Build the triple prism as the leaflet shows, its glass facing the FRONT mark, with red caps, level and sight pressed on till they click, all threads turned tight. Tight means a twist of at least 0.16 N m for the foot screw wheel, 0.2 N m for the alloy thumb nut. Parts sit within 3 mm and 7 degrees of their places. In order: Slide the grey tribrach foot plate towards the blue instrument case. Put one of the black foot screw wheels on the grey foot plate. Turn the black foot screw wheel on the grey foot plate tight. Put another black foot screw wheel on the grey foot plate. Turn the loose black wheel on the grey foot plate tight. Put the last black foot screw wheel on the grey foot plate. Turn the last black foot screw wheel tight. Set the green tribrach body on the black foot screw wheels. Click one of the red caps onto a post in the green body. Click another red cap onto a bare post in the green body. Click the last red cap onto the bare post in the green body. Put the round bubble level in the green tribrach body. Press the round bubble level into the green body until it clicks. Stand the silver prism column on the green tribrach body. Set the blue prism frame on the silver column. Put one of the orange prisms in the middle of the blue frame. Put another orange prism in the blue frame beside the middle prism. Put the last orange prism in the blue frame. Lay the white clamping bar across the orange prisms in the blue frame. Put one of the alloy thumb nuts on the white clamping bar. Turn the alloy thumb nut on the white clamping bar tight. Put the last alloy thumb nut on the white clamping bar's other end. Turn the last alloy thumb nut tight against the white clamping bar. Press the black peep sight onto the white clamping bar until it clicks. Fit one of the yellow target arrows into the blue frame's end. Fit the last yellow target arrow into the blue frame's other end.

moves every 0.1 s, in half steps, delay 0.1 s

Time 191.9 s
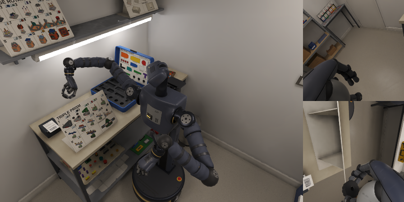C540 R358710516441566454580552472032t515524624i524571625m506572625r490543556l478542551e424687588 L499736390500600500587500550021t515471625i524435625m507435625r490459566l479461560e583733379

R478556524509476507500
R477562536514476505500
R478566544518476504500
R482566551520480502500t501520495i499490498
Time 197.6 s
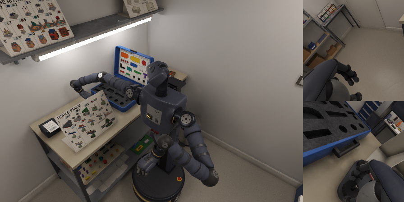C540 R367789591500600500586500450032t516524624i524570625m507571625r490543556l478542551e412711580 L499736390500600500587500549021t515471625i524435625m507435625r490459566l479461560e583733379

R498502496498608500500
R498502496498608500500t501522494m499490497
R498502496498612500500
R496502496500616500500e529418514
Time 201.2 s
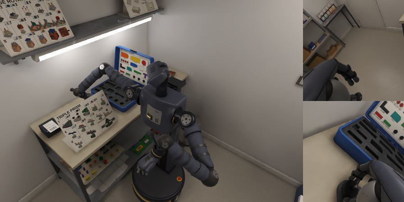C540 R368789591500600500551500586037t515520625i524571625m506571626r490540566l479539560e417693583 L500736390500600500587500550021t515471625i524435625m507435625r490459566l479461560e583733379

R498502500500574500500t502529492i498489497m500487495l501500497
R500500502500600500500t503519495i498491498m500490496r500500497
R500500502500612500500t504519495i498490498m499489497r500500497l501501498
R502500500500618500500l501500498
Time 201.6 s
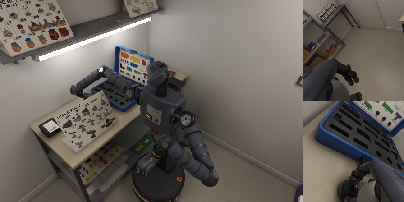C540 R367789591500600500590500543032t514523624i524571625m506570625r490540563l479539557e413705581 L499736390500600500587500550021t515471625i524435625m507435625r490459566l479461560e583733379

R502500500500618500500t504520495r500500497l500500498
R502500502500618500500t503519495i499491498m500491497r500500497l500500498
R502500502500616500500t503517496i499493498m501492497l500500498
R502500500500612500500t503516497m501493498r500501497l500501498
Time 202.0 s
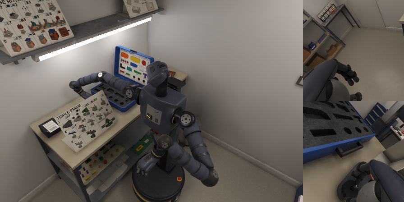C540 R367789591500600500591500459032t514522624i524570625m505569625r490540559l479540554e412711580 L499736390500600500587500550021t515471625i524435625m507435625r490459566l479461560e583733379

R502500500500608500500t503516497i499495499m500494498l500501498
R502500502500610500500
R504500502498612500500t503516497r499501499l500501499
R504500500498616500500t503515497l500501499
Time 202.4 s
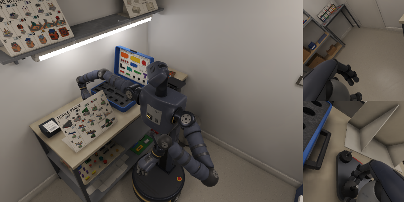C540 R367789591500600500534500406033t514522624i524570625m506569625r490541557l479541552e415700582 L499736390500600500587500550021t515471625i524435625m507435625r490459566l479461560e583733379

R504500500500618500500r500502499e533414513
R504500500500608500500t504514497
R506500501500590500500t503511498i499496499m500495499
R506500501500560500500t501504500i500498500m500498500r499500500
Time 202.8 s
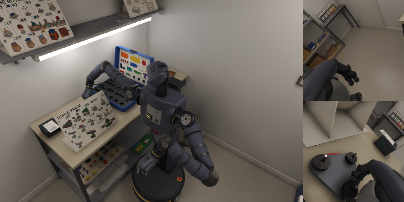C540 R367789591500600500456499410033t514522624i524570625m506569625r490542556l478542551e421685584 L499736390500600500587500550021t515471625i524435625m507435625r490459566l479461560e583733379

R506500499500532500500t500499500i500501500m500501500r499499500
Rt500498500i500502500m500502500
R504502500t501497500i500503500m500503500
Rt501496500i500504500m500504500
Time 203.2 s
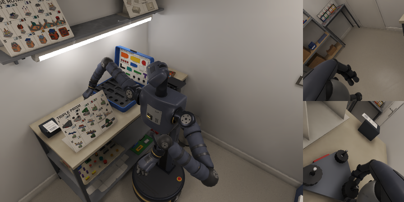C540 R368789591500600499438499422037t514520625i524572625m505572626r490542556l478542551e422682584 L499736390500600500587500550021t515471625i524435625m507435625r490459566l479461560e583733379

Rt501495500i500505500m501506499r500499504l500499501
Rt500497500l501498505
Rt500499500r500499507l500499504
R500500500500488500500l500499503
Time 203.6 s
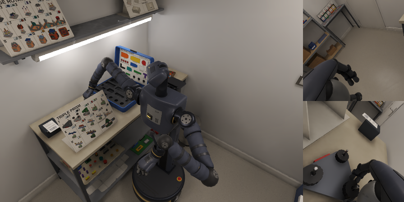C540 R368790591500600500438499421047t515516625i524577625m506578625r490540560l478540554e422682584 L499736390500600500587500550021t515471625i524435625m507435625r490459566l479461560e583733379

R500498500500458500500r500500504l500500502
R500500500500428500500
R500500500500408500500r500500502l501500502
R500502500500398500500r500500502
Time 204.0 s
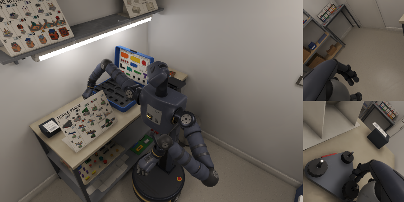C540 R368789591499600500471499404047t515516625i524577625m506578625r490540564l478540557e418691583 L499736390500600500587500550021t515471625i524435625m507435625r490459566l479461560e583733379

R500500500502396500500l500500502
R500500500502396498500l500500502
R500500500500396498500
R500500500500396498500
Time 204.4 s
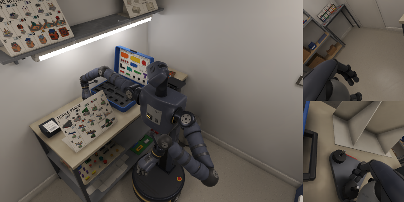C540 R368789591500600500547500412047t515516625i524577625m506578625r490540566l478540559e413706581 L499736390500600500587500550021t515471625i524435625m507435625r490459566l479461560e583733379

R500500500500394500500
R500500500500394500500
R498498498500394500500
R498498498500394502500
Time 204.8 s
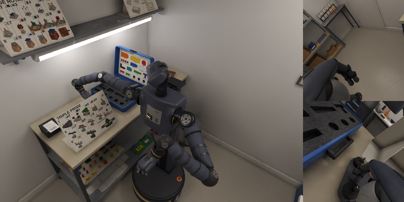C540 R368790591500600499595499470047t515516625i524577625m506578625r490540566l478540559e412711579 L499736390501600500587500550021t515471625i524435625m507435625r490459566l479461560e583733379

R498498498500394502500
R500498498502394500500t500505500i500495500m500496500
R500498498502394500500
R500500498500400500500t500505500i500495500m500496500
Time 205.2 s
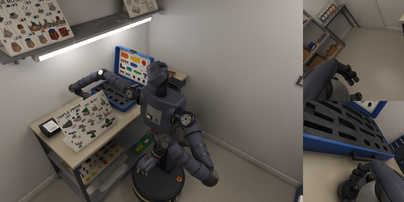C540 R368789591500600500588500547043t515518625i524575625m506576625r490540566l478540559e414700581 L499736390501600500587500550021t515471625i524435625m507435625r490459566l479461560e583733379

R502500498500414500500t500505500i500495500m500496501e519448510
R502500498500438500500t500499500m500496501
R500500500500470500500i500501500m500495500
R500500500500506500500t500513497i499494499m500495498r500500499l501500499
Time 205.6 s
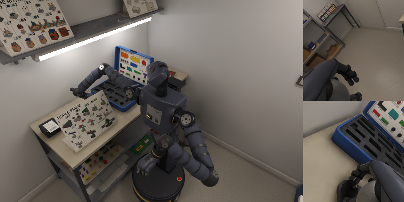C540 R368789591500600500552500585036t515521625i524572626m506572626r490540566l478540559e417693582 L499736390500600500587500550021t515471625i524435625m507435625r490459566l479461560e583733379

R498500500500542500500t502527493i499488497m500490496r500500497l501500498
R498500500500572500500t502524494m500492497l501500497
R500500502500592500500t503521495m500491497r500500497
R502500502500602500500t504520495r500500497l501500498
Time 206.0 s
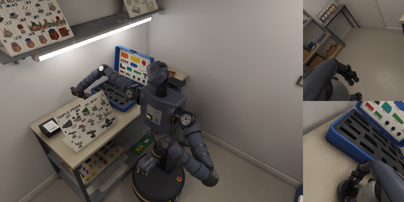C540 R368789591500600500572500570032t513523624i524571625m506570625r490540564l479540557e415698582 L499736390500600500587500550021t515471625i524435625m507435625r490459566l479461560e583733379

R502500502500604500500t505520495l500500498
R502500502500606500500r500500497l500500498
R502500502500606500500t505518495i498491498m499493497l500500498
R502500502500606500500t505517496m499493498r500501497l500501498
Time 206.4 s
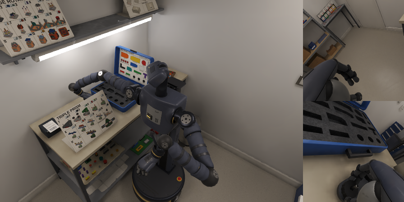C540 R367789591500600500600500501032t513523624i525570625m507570625r490540561l479540555e412709580 L499736390500600500587500550021t515471625i524435625m507435625r490459566l479461560e583733379

R504500502500606500500t505516496i498492498m499494498r500501497l500501498
R504500502500604500500l500501498
R504500502500604500500t504518496r500501498l500501498
R504500502500604500500t505519496
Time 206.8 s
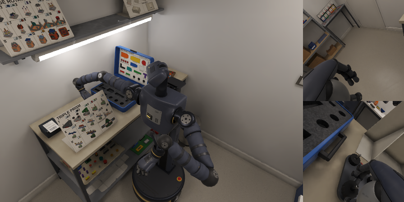C540 R367790591500600500565500424033t514522624i523570625m505569625r490541557l478541552e413707581 L499736390501600500587499550021t515471625i524435625m507435625r490459566l479461560e583733379

R504500502500606498500t505520495i499492498r500501499
R504500500500606498500i499491498r500502499
R506500501500608500500e529422512
R506500501500602500500
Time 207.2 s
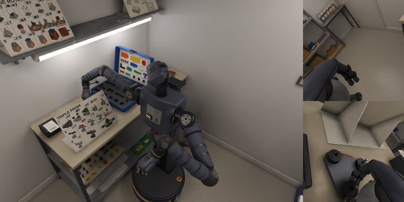C540 R367790591500600500494500400032t514522624i524570625m505569625r490542556l478542551e417692583 L499736390501600500587499550021t515471625i524435625m507435625r490459566l479461560e583733379

R508498501500590500500
R508500501500568500500t502511498i499495499m500496499
R506500501500540500500t500501500i500499500m500499500
R506500499500520500500t500498500i500501500m500501500
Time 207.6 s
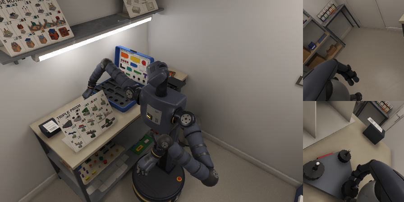C540 R367790591500600499443499418033t514523624i524570625m505570625r490543556l478542551e421683584 L499736390501600500587499550021t515471625i524435625m507435625r490459566l479461560e583733379

Rt501497500i500502500m500502500
R504500500t501496500i500504500m500503500
Rt501495500i500505500m500505500r500499502l500499501
Rm501506500r500498504l500499504
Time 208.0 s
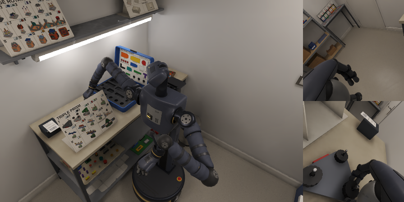C540 R368790591500600499436499423040t514519624i524574625m505573625r490543556l478542551e422682584 L499736390500600500587500550021t515471625i524435625m507435625r490459566l479461560e583733379

Rt501498500m501504500r500497505l500499503
R500500500502490500500i500501500r500499506l501499505
R500500500500462500500
R500500500500434500500r500500504l500500503
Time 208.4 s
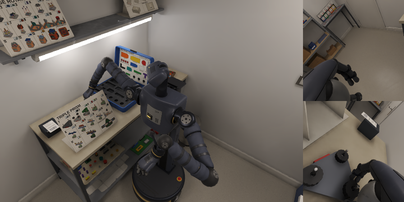C540 R368789591500600500441500419047t515516624i524577625m506578625r490540562l478540556e421684584 L499736390500600500587500550021t515471625i524435625m507435625r490459566l479461560e583733379

R498502500500412500500l500500502
R498502500500398500500r500500502l500500502
R500500500500394500500
R500500502500394498500r500500501
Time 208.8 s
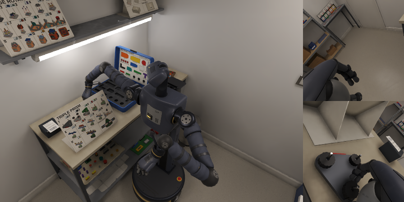C540 R368790591499600500504500400047t515516624i524577625m506578625r490540565l478540559e416697582 L499736390500600500587500550021t515471625i524435625m507435625r490459566l479461560e583733379

R500500500500396498500l501499501
R500500500500398500500
R500500500500398500500
R500500500502396500500
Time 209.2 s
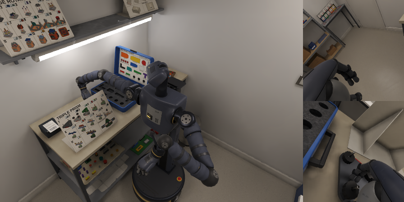C540 R368790591500600499573500431047t515516624i524577625m506578625r490540566l479539560e412711580 L499736390500600500587500550021t515471625i524435625m507435625r490459566l479461560e583733379

R498500498502394500500
R498498496500392500500
R498498498500392500500
R498498498500392502500t500505500i500495500m500495500
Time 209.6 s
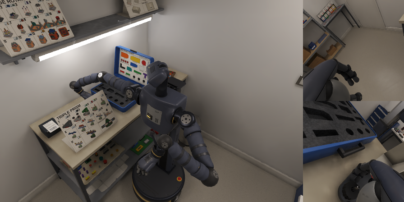C540 R368790591500600500600500493047t515516624i524577625m506578625r490540566l479539560e412710579 L499736390501600500587500550021t515471625i524435625m507435625r490459566l479461560e583733379

R500498498500392502500
R502498498500396500500t500505500i500495500m500495500
R502500498500408500500t500504500i500495500m500495500
R500500498500428500500t500504500i500498500m500498500e515458507
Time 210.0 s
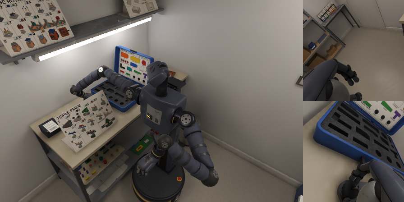C540 R368790591500600500569500573037t515520624i524572625m506573625r490540566l479539560e415695581 L499736390501600500587500550021t515471625i524435625m507435625r490459566l479461560e583733379

R500500500500460500500t501520495i499490498m500491497r500500498l500501498
R500500500500494500500t503534488i498483495m499485494r500500497l500500497
R500500502500532500500t502533488m499484494
R500500502500564500500t502531489i498482495r500500497l501500497
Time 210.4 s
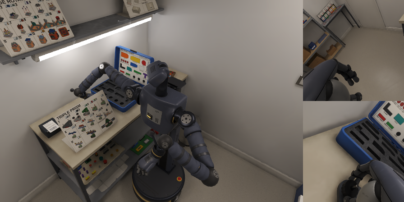C540 R368790591500600500549500587032t516523624i524571625m506570625r490540565l479539558e417692582 L499736390500600500587500550021t515471625i524435625m507435625r490459566l479461560e583733379

R500500502500588500500t503527492i498484496m500487496r500500497
R502500502500602500500t503523493i498487497m501488496l501501498
R502500500500606500500t503519495i498490498m501491498r500500497l500500498
R502500500500606500500t503515496i498492498m500493498l500500498
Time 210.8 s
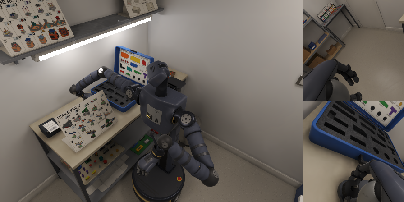C540 R368790591500600500593500536032t514523624i524569625m506570625r491540561l479540555e413705580 L499736390500600500587500550021t515471625i524435625m507435625r490459566l479461560e584733379

R502500500500606500500t503512498i499494499m500495499r500500497l500500498
R502500500500606500500t503509498i499495499m500496499l500501498
R502500502500606500500r499501498
R502500502500606500500t503512498
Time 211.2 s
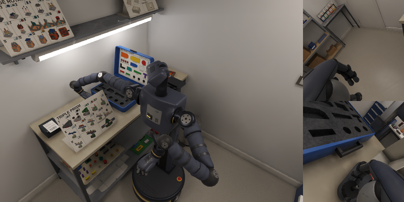C540 R368790591500600500591500459033t514522624i524569625m506570625r491540558l479540552e412711579 L499736390500600500587500550021t515471625i524435625m507435625r490459566l479461560e583733379

R502500502500604500500t504515497i499494498m500495498l500501499
R502500502500604500500t504518496i499492498m500493498r500501499
R502500502500606500500
R502500502500608500500t504519496m500492498r500502499
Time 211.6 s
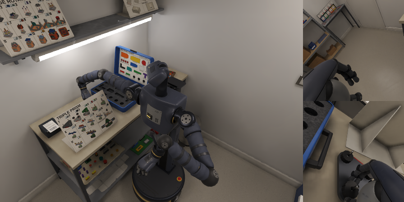C540 R368790591500600500546500411033t514522624i524569625m506570625r490541557l478541551e413705581 L499736390501600500587499550021t515471625i524435625m507435625r490459566l479461560e583733379

R504500502500608500500i498491498
R504500502500604500500e530424506
R506500501500594500500t504517496i498491498m500493498
R506500501500576500500t502512498i499494499m500495499
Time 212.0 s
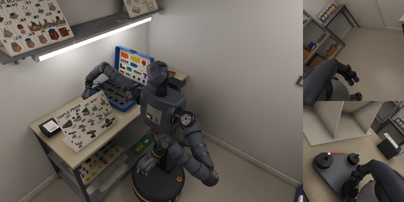C540 R367790591500600499462499407032t515523624i524570625m506570625r490543556l478541551e419686583 L499736390501600500587500549021t515471625i524435625m507435625r490459566l479461560e583733379

R506500501502548500500t501503500i500498500m500498500
R506500501502524500500t500499500i500501500m500501500
R504500500500510500500t500498500i500502500m500502500
Rt501497500i500503500m500503500
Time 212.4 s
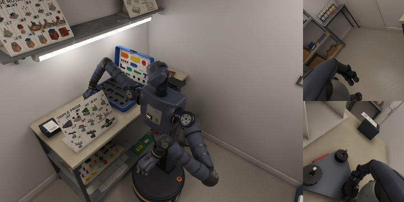C540 R368790591500600500436499423035t514522624i524571626m506571626r490543556l478541551e421682583 L499736390500600500587500550021t515471625i524435625m507435625r490459566l479461560e583733379

Rt501496500i500504500m500504500
Rt501495500i500505500m500506499r500500503l501498503
Rt500497500r500499504l500498505
Rm500502500r500498507l500499504
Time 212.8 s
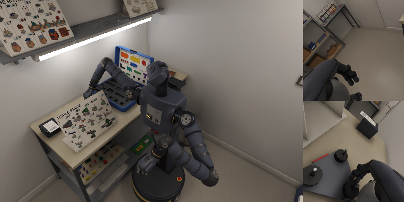C540 R368790591500600499435499424045t515517624i524576626m506577625r490543558l479540552e422682583 L499736390500600500587500549021t515471625i524435625m507435625r490459566l479461560e583733379

R500500500502488500500l500500502
R500500500502460500500r500500503l500500502
R500500500500430500500r500500502
R498502500500408500500r500500502
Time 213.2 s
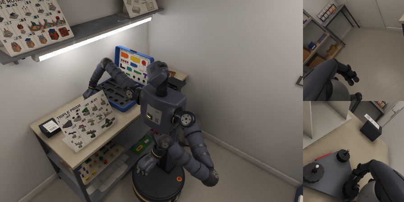C540 R368790591500600500445500416047t515516624i524578626m506578626r490541563l478540556e420683583 L500736390500600500587500550021t515471625i524435625m507435625r490459566l479461560e583733379

R498502500500396500500l501500502
R500500500500392498500
R500500500500392498500r500499501
R500500500500396500500l500500501
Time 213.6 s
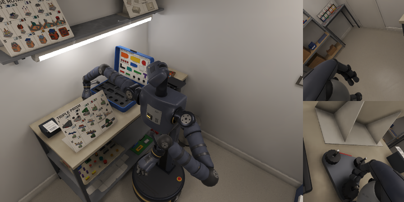C540 R368790591500600500526500403047t515516624i524578626m506578626r490541565l479539558e414702581 L499736390500600500587500550021t515471625i524435625m507435625r490459566l479461560e583733379

R500500500500400500500
R500500500500400500500
R500500498502398500500
R498500498502394500500
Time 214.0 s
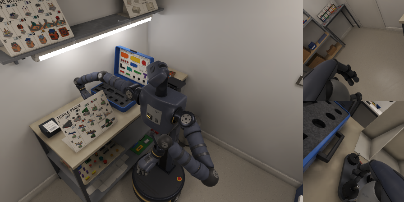C540 R368790591500600499580500440047t515516624i524578626m506578626r490540566l479539559e412711580 L499736390500600500587500550021t515471625i524435625m507435625r490459566l479461560e583733379

R498498498500392500500
R498498498500390500500
R500498498502390502500t500505500i500494500m500495500
R500500498500392502500
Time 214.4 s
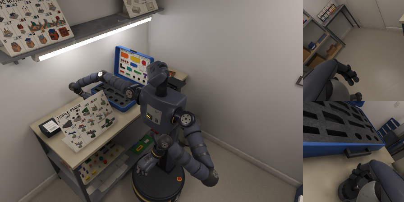C540 R367790591500600500597500525047t515516624i524577626m506578626r490540566l478539559e413704580 L499736390501600500587500550021t515471625i524435625m507435625r490459566l479461560e583733379

R502498498500396500500t500505500i500494500m500495500e515440509
R502498498500406500500t500504500i500496500m500495500
R502500498500426500500t500504500i500499500
R500500500500458500500t500507499i499495499m500496499
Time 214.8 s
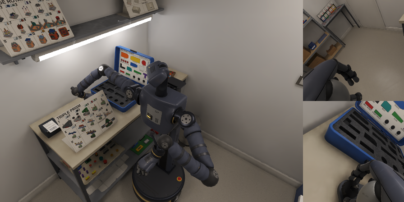C540 R368790591500600500555500583036t515521625i524572626m506571626r490540566l478539559e416692582 L499736390501600500587500550021t515471625i524435625m507435625r490459566l479461560e583733379

R500500500500494500500t501521494i498489497m500491496r500500498l500500498
R500500500500534500500t502530490i498484495m500487494r500500497l501500497
R498500500500566500500t501525493i498486497m500489496
R500500500500590500500t502523494r500500497l501501498
